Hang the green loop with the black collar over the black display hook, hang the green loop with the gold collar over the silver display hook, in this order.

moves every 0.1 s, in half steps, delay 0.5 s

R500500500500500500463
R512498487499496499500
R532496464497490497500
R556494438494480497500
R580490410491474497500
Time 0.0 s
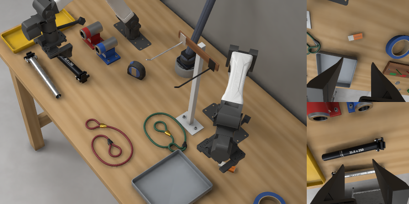C552 R425873603502600501562500421075 L572868479500600501562501421075

R596488396489470497500
R605486390484468496500
R610486392483468495500
R615486394481468493500
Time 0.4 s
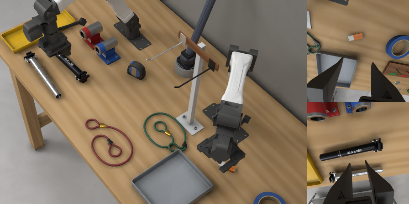C552 R428873600503600500564498423038 L572868479500600501562501421075

R616488395480468495500
R618490396477470495500
R619492398474470492500
R619492398473470491500
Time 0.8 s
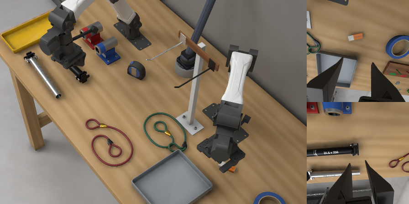C552 R443871583505600494577492436038 L572868479500600501562501421075

R620492399472470492500
R622492398470470494500
R622494401469470492500
R623496399469468492500
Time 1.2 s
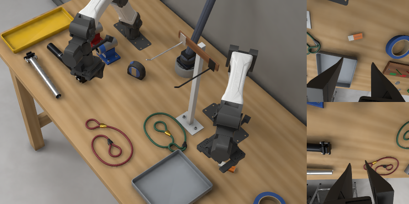C552 R463869565510598483587483453038 L572868479500600501562501421075

R623500402469468492500
R628504403469468495500
R626514410469470498500
R625522415470470499500
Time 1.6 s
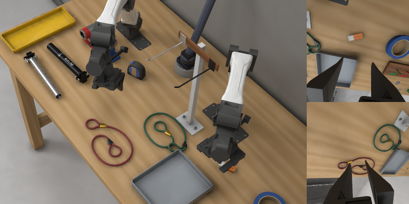C552 R482868547518593469592473473038 L572868479500600501562501421075

R622536420472470504500
R624548425473470508500
R623564435476472511500
R623576443479472513500
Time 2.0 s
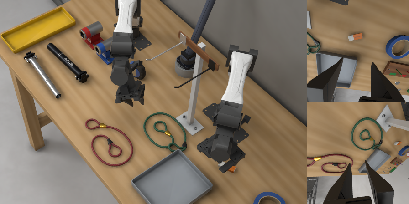C552 R503868530528585456594467495038 L572868479500600501562501421075

R609578455482476513500
R588568468486482515500
R559548481490488510500
R532526489
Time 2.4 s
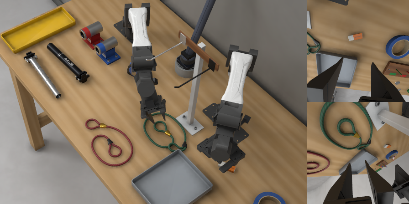C552 R523874517534578448594471517038 L572868479500600501562501421075

hold
hold
R504504496499500501500
R504514496497506503500
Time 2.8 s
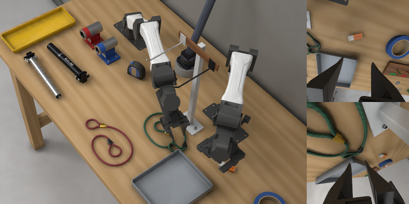C552 R540886509534576445593480531038 L572868479500600501562501421075

R506526497496512504500
R508538500496518504500
R511538503494518506500
R510526495493518504500
R508526494496514504500
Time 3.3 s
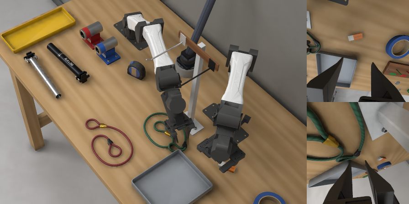C552 R543888509535576444593482533038 L572868479500600501562501421075

R504528498500510503500
R503532503
hold
hold
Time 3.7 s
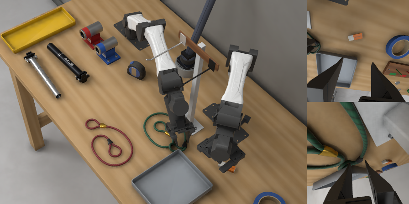C552 R543893508528575440596485525038 L572868479500600501562501421075

R500530508
hold
R502528510
R503514514509500503500
